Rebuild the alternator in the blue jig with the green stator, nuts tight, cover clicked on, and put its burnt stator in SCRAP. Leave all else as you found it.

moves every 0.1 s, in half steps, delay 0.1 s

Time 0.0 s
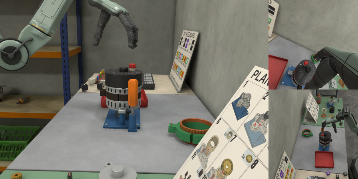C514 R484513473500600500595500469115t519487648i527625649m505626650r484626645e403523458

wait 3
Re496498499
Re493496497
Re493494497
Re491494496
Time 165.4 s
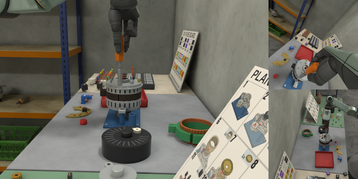C514 R489515454500600500517500599025t519533649i531578650m508575649r487550568e408483437

Rt500494500i500505500m500509500r500499506
Rt500497500i500503500m500505500r500499506
R500500500500510500500r500499507
R500500500500540500500t500501500r500499506
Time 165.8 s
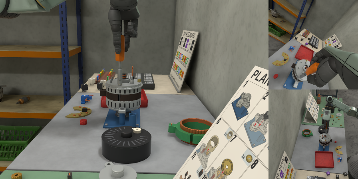C514 R489515454500600500518500598036t519528649i531583650m508583649r487549574e408483437

R500500500500568500500
R498500500498580500500m501500500
R498498502498582498500r500500501
R500500502500582498500
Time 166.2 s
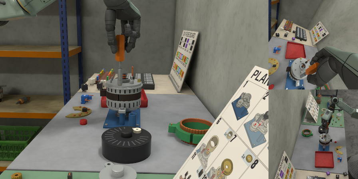C514 R489515454499600500564501577035t519529649i531583650m508583649r487548579e398489439

R500500502500580500500
R500500500498576500500
R500500500498574498500
R500500500498572498500
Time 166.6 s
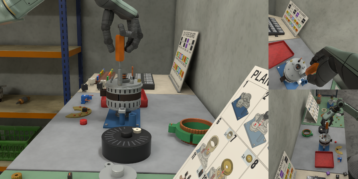C514 R489515454499600500596501528035t519529649i531583650m509583649r487548579e385494444

R500500500500572500500
R500500502500572500500
R502500502498572500500
R502500500498574500500
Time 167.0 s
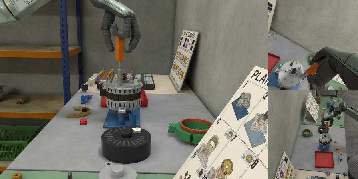C514 R489515454500600501597500474035t519529649i531583650m509583649r487548579e381495449

R500500500498576500500
R500500502498580502500t500502500i500496499m500499500
R502500502500582502500t500505500i500493499m500495500
R502500500500576502500t500508500i500494500m500492500
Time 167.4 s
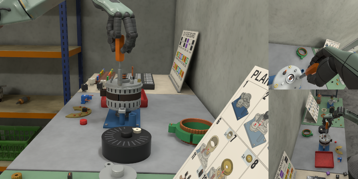C514 R489515454501600501565500424032t520530649i531581650m509582649r487548579e388493454

R500500500498546502500t500504500i500496500m500496500
R500498500498510502500t500501500i500501500m500496500
R498500500500466502500t500503499i499498499m500499499
R498500500500432500500t501511497i499495498m499496498r500501497
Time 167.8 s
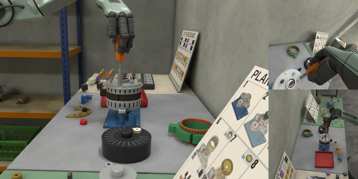C514 R490515454500600500546500411024t519534649i531578650m509577650r487548579e395490458

R498500500500420500500t502517495i499492498m499494497r500500496
R498498500500418500500t501517495i499492498m499493497
R500498500500422500500t501515496i499492498r500500497
R500498500500426498500m500492498r500500497
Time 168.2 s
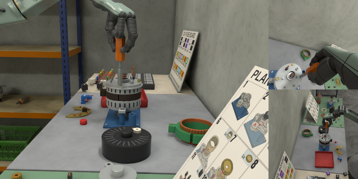C514 R489515454499600500588500452021t520537648i531577649m508576649r487548576e385494452

R500498500502426498500i499492498r500500497
R500498500502426500500r500501497
R500500498500426500500m500493497r500501497
R500500498500428498500
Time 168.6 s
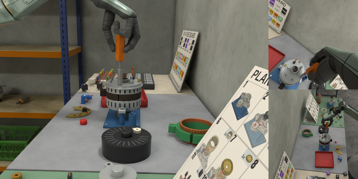C514 R489515454499600499600501506021t520536648i531576649m508576649r487549571e382495447

R500500500502426500500r500501497
R500500500502424500500
R500498498502420500500t500512497i499494499m500495498
R500498498500418502500t500504499i500498499m500498499r500500501
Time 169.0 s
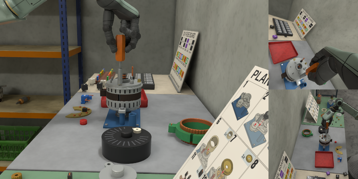C514 R489515454500600500581500559021t520536648i531576649m508576649r487550568e388493443

R500500500500418502500t500499500i500501500m500501500r500499502
R500500500502416500500
R500498500502422500500i500501500m500501500
R500498500500450502500t500499500i500501500m500501500
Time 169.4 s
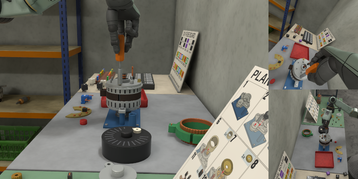C514 R489515454501600500532500595024t520534648i531577650m508577649r487550570e402486438

R500500500500486502500t500497500i500503500m500503500
R500500500500530500500t500496500i500504500m500504500
R498498500500564500500
R496498499500580500500m500502500r500500503
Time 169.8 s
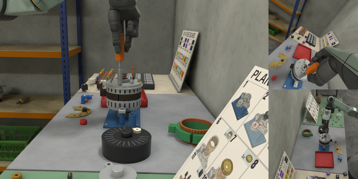C514 R490515454500600500533500594031t520531648i531581650m508581649r487549570e406485437

R498500500500584500500t500499500r500499506
R500502502500582500500m500501500r500499507
R502500502500580500500i499501500r500499505
R500500500500578498500r500500503
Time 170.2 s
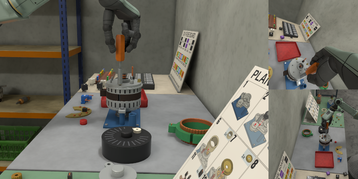C514 R489515454499600500582501557033t520530648i531582650m508582649r487548577e391492441

R498500500498576498500r500500502
R498500502498574500500
R502500502498572500500r500500501
R502500502498572500500
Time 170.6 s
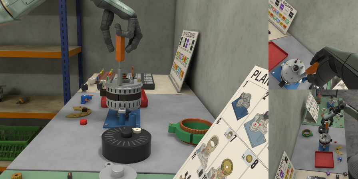C514 R489515454499600501600501504034t520530648i530583650m508582649r487548579e382495446

R502500500498572500500
R500500500498574500500
R500500502500576500500
R500500502500578500500t500501500m500499500
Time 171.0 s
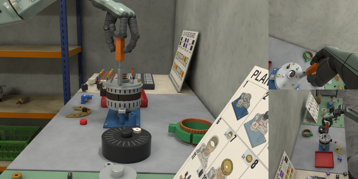C514 R489515454500600501587500450034t520530648i530583650m508582649r487548580e383494451

R502500500498580502500t500504500i500496500m500496500
R502500500498578502500t500507500i500493500m500493500
R500498502498554502500i500490500m500496500
R500498502500520502500i500496500m500496500
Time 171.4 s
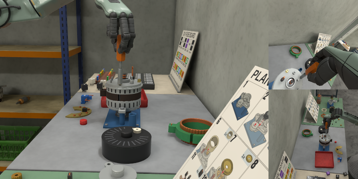C514 R490515454501600500546500411024t520535649i530578650m508577649r487548580e393490457

R498500500500474502500t500499500i500500499m500501500
R498500498500436500500t501507498i500498499m500498499r500500499
R498500498500420500500t501513496i499494498m500495498r500500496
R498500500500418500500t501517495i499492498m499493497
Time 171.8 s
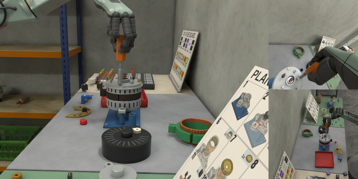C514 R489515454500600500567500426021t520536648i531577650m508575649r487548579e391492456

R500500500500422500500i499491498r500500496
R500498500500424498500t502515496i499490497m500494498r500500497
R500498500502426498500r500500497
R498498500502426500500r500501497
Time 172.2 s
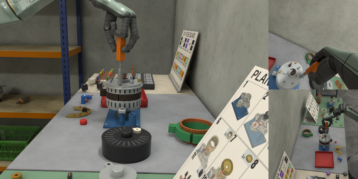C514 R489515454500600500597500475018t519538648i531576650m508574648r487548574e382495450

R500498500500426500500r500501497
R500500500500426498500
R500500500502426498500i498491498r500501497
R500498498502424500500
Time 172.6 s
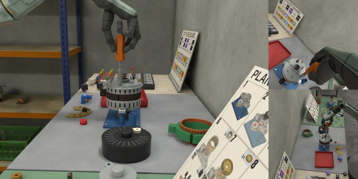C514 R489515454500600499595500530018t519537648i531576649m508573648r487549570e383494445

R500498498500422500500
R502500500500418500500r500502499
R500500500502416502500t502513497i499492498m499496499
R500500498502416502500t501505498i499497499m500498499r499500500
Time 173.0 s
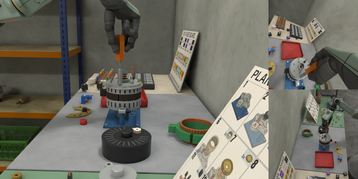C514 R489515454501600499561500579019t519537648i531576650m508573649r487551568e394491441

R500500498500418500500t500499500i500501500m501500500r500498501
R500498500500444500500m500501500
Ri500501500
Rt500500499i500501500m500502500
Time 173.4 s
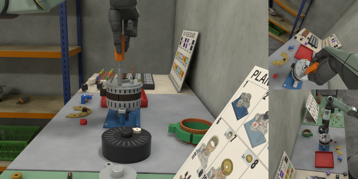C514 R490515454501600500518500598022t519535648i531578650m508574649r486550569e408483437

Rt500498500i500502500m500503500
Rt500494500i500505500m500507500r500500502
Rt500495501m500507501r500499506
Rr500499507
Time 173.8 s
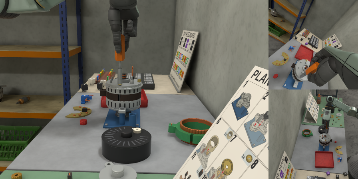C514 R489515454500600500518500598030t519532648i531582650m508580649r487550570e408483437

Rr500499507
Rr500500505
Rr500500503
hold
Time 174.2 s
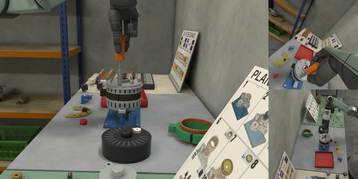C514 R489515454500600500518500598034t519530649i531583650m508583650r487549579e408483437

R500502500500518500500
R500502500500544500500
R498500500500560500500
R498498500500566500500
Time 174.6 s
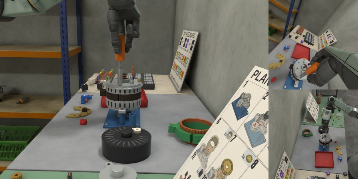C514 R490515454500600500539500592034t519530649i531583650m508583650r487549579e404485438

R498500502500568500500
R500500502500566500500
R500500500500566498500
R500500500498566498500t500501500i500499500
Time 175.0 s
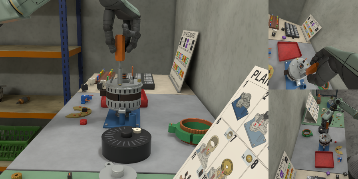C514 R489515454499600500579500561034t519530649i531583650m508583650r487549579e392491441

R500500500498566500500t500505500i500496500m500496500
R500500502500566500500t500505500i500492500m500493500
R500500502500548500500t500505500i500495500m500495500
R500502500498522500500t500505500i500494500m500495500
